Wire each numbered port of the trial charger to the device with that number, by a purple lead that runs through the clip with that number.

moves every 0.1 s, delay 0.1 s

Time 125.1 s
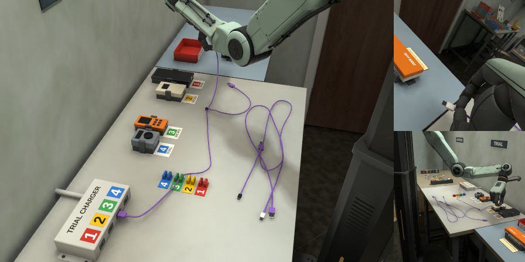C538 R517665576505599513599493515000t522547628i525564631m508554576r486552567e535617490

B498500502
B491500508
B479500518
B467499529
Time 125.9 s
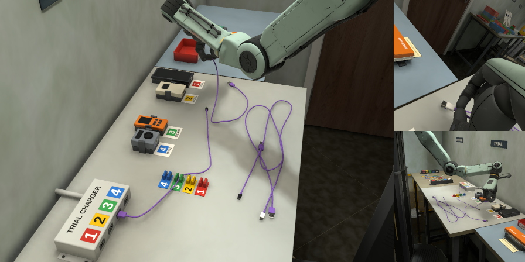C538 R514665553504599514596493526000t522547628i525564631m508554576r486552567e542617470

B449498544
B454498541
B462499533
R499500501 B473499523
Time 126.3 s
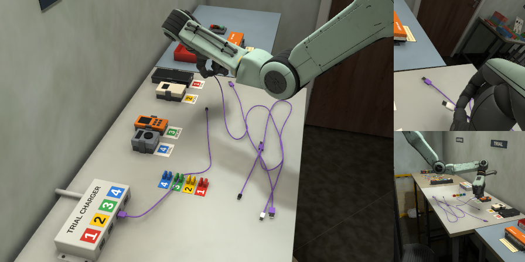C538 R514665527502599515592493539000t522547628i525564631m508554576r486552567e553617449

B485500513
R499502503499500500500
hold
hold
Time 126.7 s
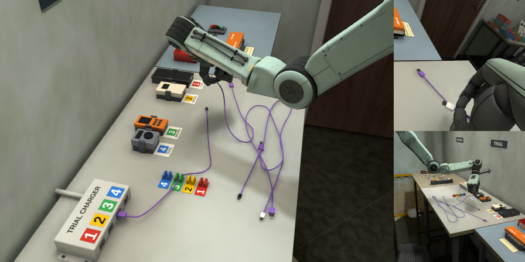C538 R516665518501599514590493543000t522547628i525564631m508554576r486552567e558617442

hold
hold
hold
hold
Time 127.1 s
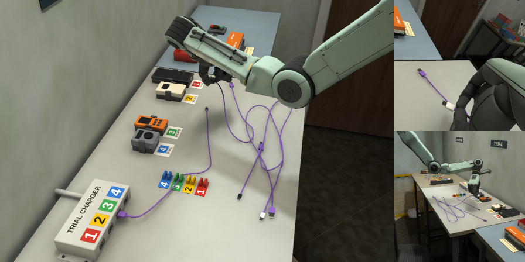C538 R515665519501599514590493543000t522547628i525564631m508554576r486552567e558617442

R499501501
hold
hold
R499499494500495500500
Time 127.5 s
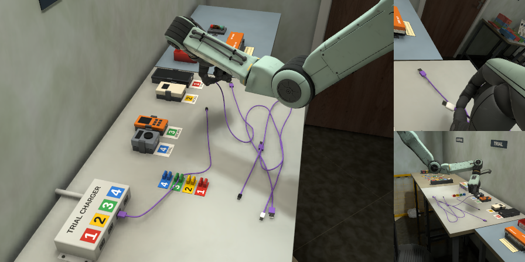C538 R515665519501599514590493543000t522547628i525564631m508554576r486552567e558617442

R496500488500488500500
R493501480500480500500
R491500474500475500500
R490499471500472500500
